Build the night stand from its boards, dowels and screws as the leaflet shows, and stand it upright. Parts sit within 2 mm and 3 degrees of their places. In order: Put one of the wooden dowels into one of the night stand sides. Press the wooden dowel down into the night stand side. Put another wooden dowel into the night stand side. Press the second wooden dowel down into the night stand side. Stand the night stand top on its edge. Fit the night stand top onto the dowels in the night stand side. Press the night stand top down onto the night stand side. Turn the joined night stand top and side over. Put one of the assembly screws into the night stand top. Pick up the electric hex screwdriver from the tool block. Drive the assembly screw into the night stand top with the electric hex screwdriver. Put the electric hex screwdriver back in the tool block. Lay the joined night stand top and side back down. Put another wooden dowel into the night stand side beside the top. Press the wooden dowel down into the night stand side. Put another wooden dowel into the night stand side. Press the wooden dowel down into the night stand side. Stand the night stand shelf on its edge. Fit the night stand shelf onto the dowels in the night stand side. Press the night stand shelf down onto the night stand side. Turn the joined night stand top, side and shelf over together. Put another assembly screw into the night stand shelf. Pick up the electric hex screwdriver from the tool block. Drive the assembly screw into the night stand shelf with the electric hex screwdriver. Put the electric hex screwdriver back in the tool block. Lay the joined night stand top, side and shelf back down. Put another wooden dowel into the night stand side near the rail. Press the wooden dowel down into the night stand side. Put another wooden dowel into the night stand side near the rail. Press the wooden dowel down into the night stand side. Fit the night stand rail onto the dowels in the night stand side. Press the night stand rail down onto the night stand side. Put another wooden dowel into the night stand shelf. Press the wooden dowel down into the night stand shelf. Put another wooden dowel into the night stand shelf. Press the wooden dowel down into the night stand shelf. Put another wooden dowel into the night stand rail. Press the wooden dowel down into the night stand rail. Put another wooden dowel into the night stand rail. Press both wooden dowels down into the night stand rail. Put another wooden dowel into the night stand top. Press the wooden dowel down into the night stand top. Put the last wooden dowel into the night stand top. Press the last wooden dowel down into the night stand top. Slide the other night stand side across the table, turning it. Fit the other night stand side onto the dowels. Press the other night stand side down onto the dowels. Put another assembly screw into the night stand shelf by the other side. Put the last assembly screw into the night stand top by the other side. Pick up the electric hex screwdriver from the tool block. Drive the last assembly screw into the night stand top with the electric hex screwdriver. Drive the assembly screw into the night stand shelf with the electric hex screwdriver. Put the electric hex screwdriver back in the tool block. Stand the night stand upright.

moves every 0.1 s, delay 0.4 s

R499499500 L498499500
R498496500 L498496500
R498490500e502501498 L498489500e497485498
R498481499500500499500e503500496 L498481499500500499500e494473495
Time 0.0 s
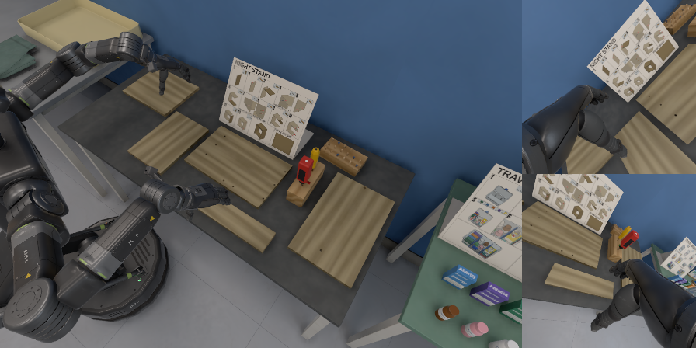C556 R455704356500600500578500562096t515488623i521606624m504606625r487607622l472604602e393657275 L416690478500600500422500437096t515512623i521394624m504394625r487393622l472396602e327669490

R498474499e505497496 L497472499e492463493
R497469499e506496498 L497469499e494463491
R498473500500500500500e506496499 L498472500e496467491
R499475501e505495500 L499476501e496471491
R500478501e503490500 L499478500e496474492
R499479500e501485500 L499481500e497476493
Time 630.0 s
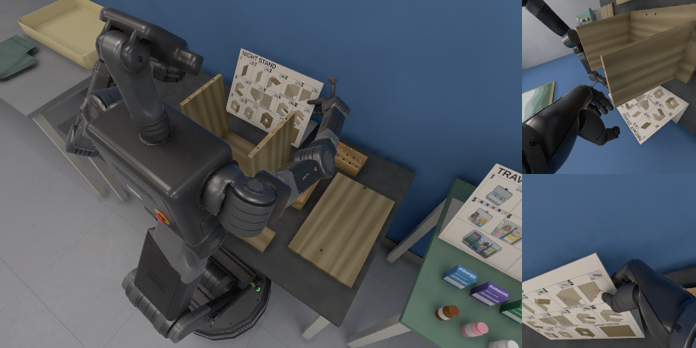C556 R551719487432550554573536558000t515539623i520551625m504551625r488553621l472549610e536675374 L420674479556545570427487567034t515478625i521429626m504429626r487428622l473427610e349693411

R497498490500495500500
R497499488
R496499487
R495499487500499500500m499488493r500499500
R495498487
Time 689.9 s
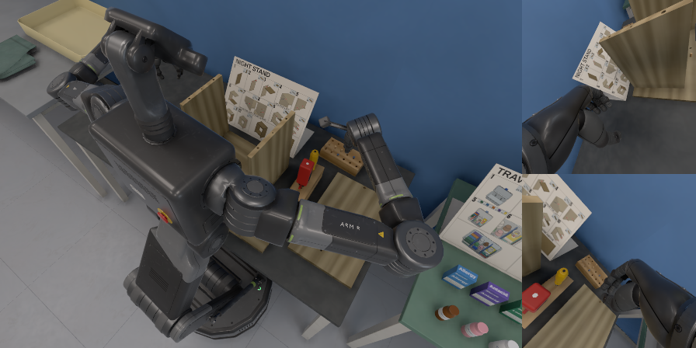C556 R568690401501600500536500593003t515537624i524555625m506556625r490540566l479539559e570647300 L405697502500600500400500492050t515486625i521421626m504421626r487420622l472418609e344663438

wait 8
R502508508t500494500i500506500m500506500
R504518518t500493500i500508500m500507500
R506530529500499500500
R508537537500499500500
R508541541500499500500
R508543541500499500500
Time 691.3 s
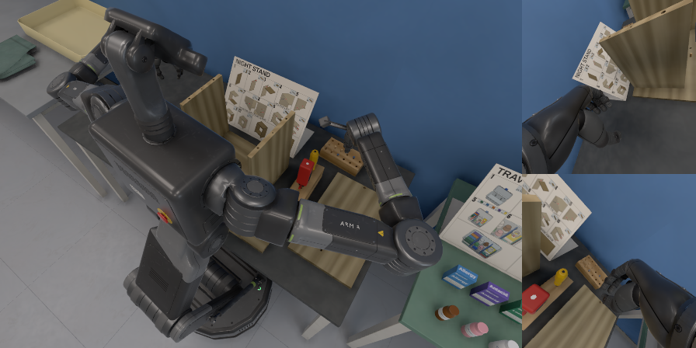C556 R568692403501600500536500593009t515535624i524558625m506559625r490540566l479539559e571647301 L405697502500600500400500492050t515486625i521421626m504421626r487420622l472418609e344663438

R508542541e495519540
R508542540501499500500
R508541540501498499500
R508541540
R509541540501499499500
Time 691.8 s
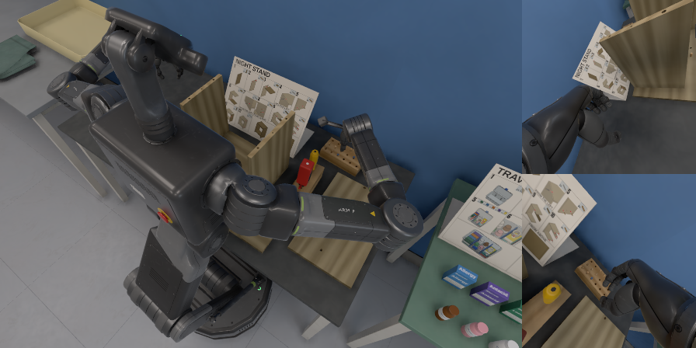C556 R572710421500600499535501594017t515531624i524563625m506563625r490540566l479539559e571657318 L405697502500600500400500492050t515486625i521421626m504421626r487420622l472418609e344663438

R509541540501499500500
R509539537
R507535532501499499500
R506525523
R504516515
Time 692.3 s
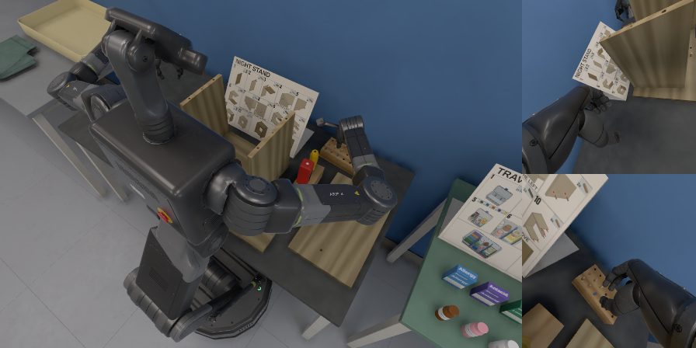C556 R576730441500600499533501594018t515531624i524563625m506563625r490540566l479539559e565666338 L405697502500600500400500492050t515486625i521421626m504421626r487420622l472418609e344663438

R504507507
R502502502501500500500
hold
hold
hold
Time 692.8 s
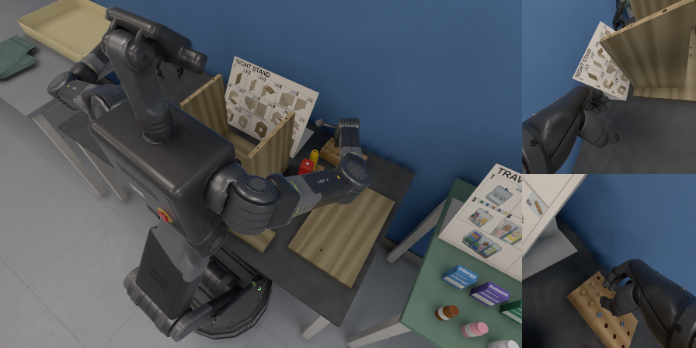C556 R578744453500600499532501595018t515531624i524563625m506563625r490540566l479539559e555672356 L405697503500600500400500492050t515486625i521421626m504421626r487420622l472418609e344663438

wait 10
R499506497m500499500
R499513496t500505499i500497499m500497499r500500499l500500499
R499517496t500501500i500498500m500499500r501500500l500500501
R500513498t500502500i500499500m500499500l501500500
R499507499t500505499i500498500m500498499r500501498l500500498
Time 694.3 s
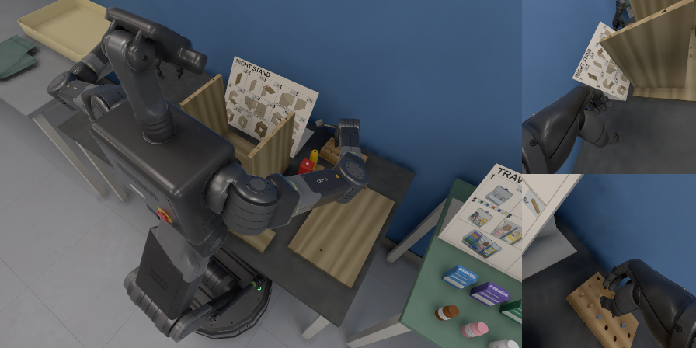C556 R579744454500600500531500595018t515531624i524563625m506563625r490540566l479539559e554673358 L405697502500600500400500492050t515486625i521421626m504421626r487420622l472418609e344663438

Rt500499500i500499500m500499500r500500501l501500500
R500500499i500501500m500501500r500500501l500500501
Rt500497501i500501500
Rt500499501
Rt500503500i500496500m500496500
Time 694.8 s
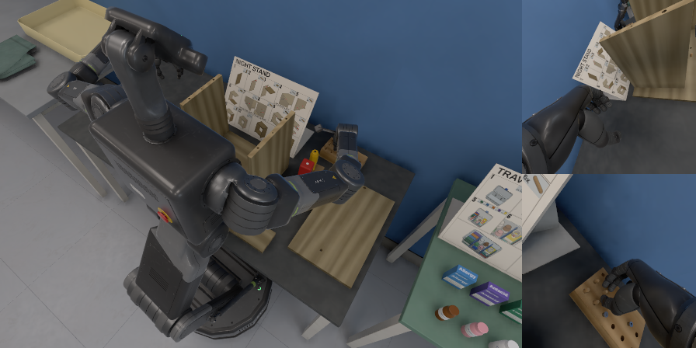C556 R578750453500600500531500595012t515534624i524561625m506561625r490540565l479539559e552675358 L405697502500600500400500492050t515486625i521421626m504421626r487420622l472418609e344663438

Rt500505500
Ri500496500m500496500
Rt500504500i500496500m500496500
Rt500504500i500496500m500496500
Rt500504500i500496500m500496500
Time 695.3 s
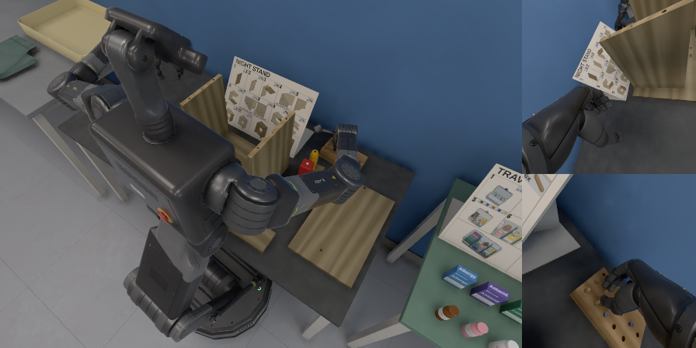C556 R578750453500600500531500595011t515534624i524559625m506560625r490540566l479539560e552675358 L405697502500600500400500492050t515486625i521421626m504421626r487420622l472418609e344663438

Rt500504500i500495500m500495500
Rt500502499i499499499m500499499
Rt500506497i499498498m500498498r500500497l500500498
Rl501500497
Rt500507498i499496499m500497499r500500497
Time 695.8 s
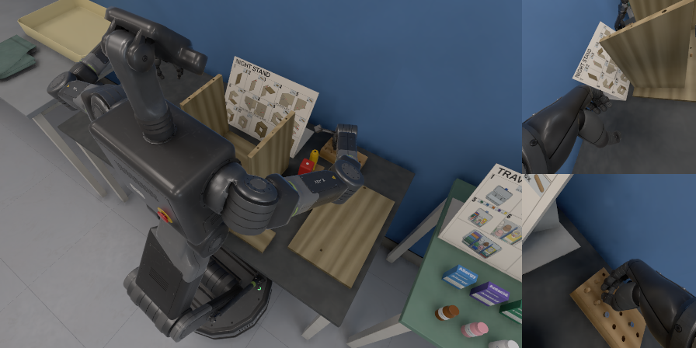C556 R578750453500600500531500595000t515539625i524554626m506554625r490540566l479539560e552675358 L405697502500600500400500492050t515486625i521421626m504421626r487420622l472418609e344663438

Rr500500497l501500497
Rr500500497
Rr500500497l500500498
hold
Rr499501498l500501498
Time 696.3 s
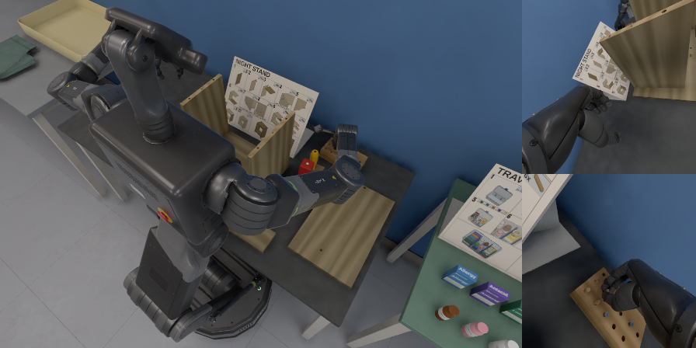C556 R578750453500600500531500595000t515541623i524554625m506553625r490540563l479539557e552675358 L405697502500600500400500492050t515486625i521421626m504421626r487420622l472418609e344663438

hold
Rt500503499i500499499m500500499r500500501l500500501
Rt500497500i500503500m500504500r500499503l500499504
Rt500494500i500505500m500506500r500500506l500499503
Rt500493501i500505500m500506501r500500505
Rl500500502
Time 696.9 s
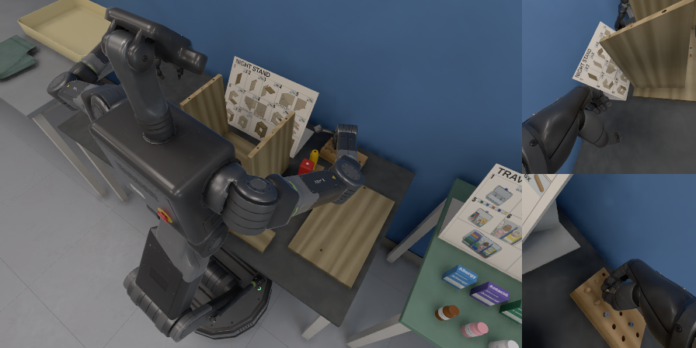C556 R578750453500600500531500595000t515541624i524554625m506553625r490541559l479540553e552675358 L405697502500600500400500492050t515486625i521421626m504421626r487420622l472418609e344663438

Rt500498500i500501500m500501500r500500502
hold
Rl501500502
hold
hold
Rt500504500i500496500m500496500
